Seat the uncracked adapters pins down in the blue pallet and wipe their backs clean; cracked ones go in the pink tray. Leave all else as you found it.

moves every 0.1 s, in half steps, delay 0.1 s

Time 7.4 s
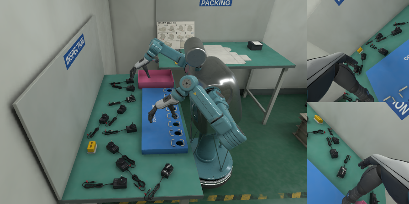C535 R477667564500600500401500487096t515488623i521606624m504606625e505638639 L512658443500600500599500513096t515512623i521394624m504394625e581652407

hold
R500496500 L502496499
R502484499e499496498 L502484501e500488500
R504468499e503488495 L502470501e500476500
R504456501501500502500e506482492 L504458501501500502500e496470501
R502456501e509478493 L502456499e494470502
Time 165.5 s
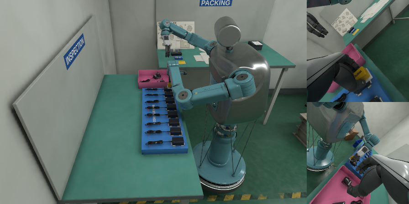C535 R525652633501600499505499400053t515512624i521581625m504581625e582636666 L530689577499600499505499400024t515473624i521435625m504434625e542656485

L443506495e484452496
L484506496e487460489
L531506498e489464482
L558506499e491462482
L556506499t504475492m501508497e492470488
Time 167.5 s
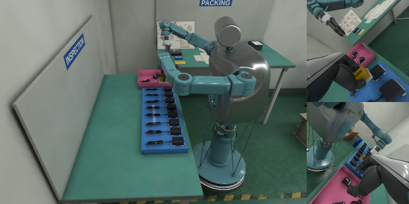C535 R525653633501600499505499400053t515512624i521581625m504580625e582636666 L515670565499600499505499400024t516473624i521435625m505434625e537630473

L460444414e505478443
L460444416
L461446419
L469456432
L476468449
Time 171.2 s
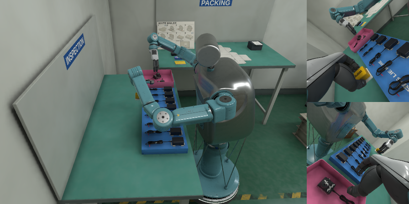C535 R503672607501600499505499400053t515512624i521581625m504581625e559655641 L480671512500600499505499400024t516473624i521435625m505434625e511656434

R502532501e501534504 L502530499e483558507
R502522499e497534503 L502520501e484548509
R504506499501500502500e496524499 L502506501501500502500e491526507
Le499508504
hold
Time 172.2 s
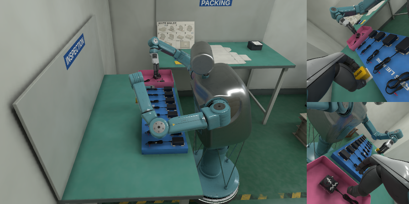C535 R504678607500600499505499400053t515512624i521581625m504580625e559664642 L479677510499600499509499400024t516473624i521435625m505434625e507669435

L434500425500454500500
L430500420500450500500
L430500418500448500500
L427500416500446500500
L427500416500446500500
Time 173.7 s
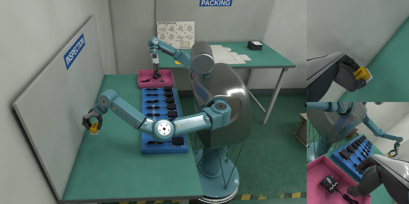C535 R504678607500600499504499400053t515512624i521581625m504580625e559664642 L424678445502600500600498493024t516473624i521435625m505434625e510658422

L480594481
L494598493e508550485
L501578502500500500500
L501556502
L501528502
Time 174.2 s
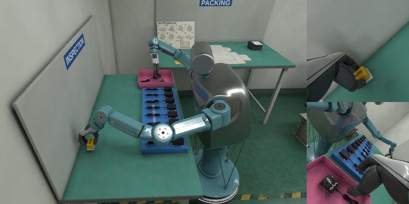C535 R503678607500600499505499400053t515512624i521581625m504580625e559664642 L419701440502600500600498505024t516473624i521435625m505434625e511668422

L501510502
hold
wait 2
L500500500
L500504500
L500508500
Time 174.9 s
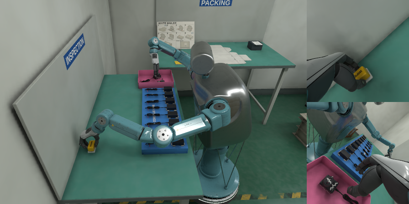C535 R504678607500600499505499400053t515512624i521581625m504581625e559664642 L419703440501600500600499505024t516473624i521435625m505434625e511669422

L500510500
L500510500
L500510500
L500510500
L500500500
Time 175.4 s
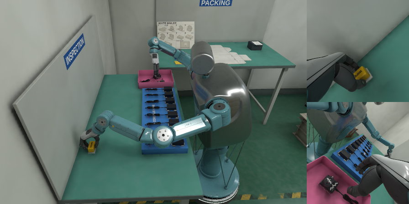C535 R504678607500600499505499400053t515512624i521581625m504581625e559664641 L418705440501600500600499505024t516474624i521435625m505434625e511670422

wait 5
Lt501479493i499515495m500505498
Lt500492498i499506498m500502499
Lt500501500i500499500m500499500
Lt500501500m500499500
Lt500501500i500498500m500498500
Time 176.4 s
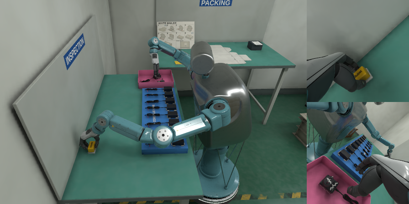C535 R504678607500600499504499400053t515512624i521581625m504580625e559664642 L418705440501600500600499505028t515476624i521433625m505432625e511670422

Lt500501500i500498500m500498500
Lt500504500i500495500m500495500
Lt500510500i500489500m500489500
Lt500511500
Lt500507500m499494500
Lt500502500i500498500
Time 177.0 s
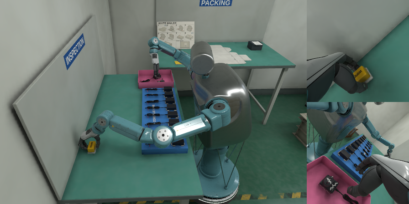C535 R503678607500600499505499400053t515512624i521581625m504581625e559664642 L419705440502600500600498505047t515484624i521423625m505422625e511670422

Lt500499500
hold
L500498500
hold
hold
L500496500
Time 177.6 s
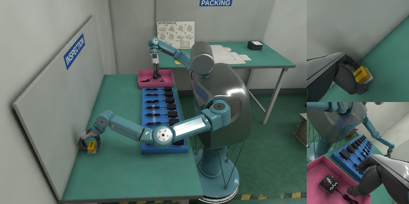C535 R504678607500600499505499400053t515512624i521581625m504581625e559664642 L419705440501600500600499505050t515486624i521420625m504421625e511670422

L500476500
L500452500
L500424500
L500406500
L500396500
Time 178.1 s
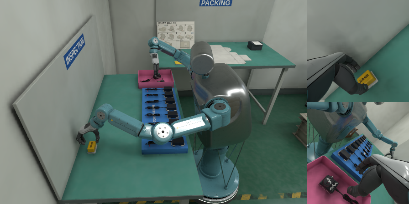C535 R503678607500600499505499400053t515512624i521581625m504581625e559664642 L418690440501600500600499505050t515486624i521420625m504421625e509662423

L501398502
L501416502
L500438500
L499464498
hold
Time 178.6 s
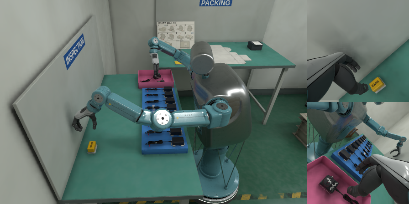C535 R504678607500600499505499400053t515512624i521581625m504580625e559664642 L419670440501600500600499505050t515486624i521420625m504421625e508648429

L500500500
hold
hold
hold
hold
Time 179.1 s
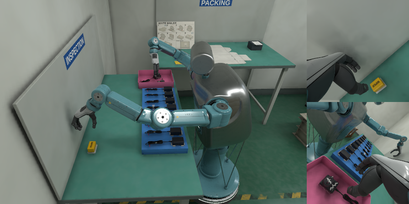C535 R504678607500600499505499400053t515512624i521581625m504580625e559664642 L419670440501600500600499505050t515486624i521420625m504421625e508648429

hold
hold
hold
hold
hold
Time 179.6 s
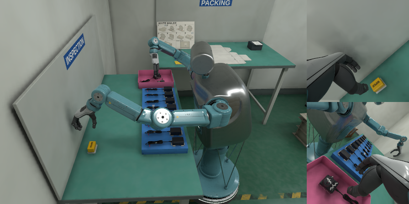C535 R504678607500600499505499400053t515512624i521581625m504580625e559664642 L419670440501600500600499505050t515486624i521420625m504421625e508648429

done
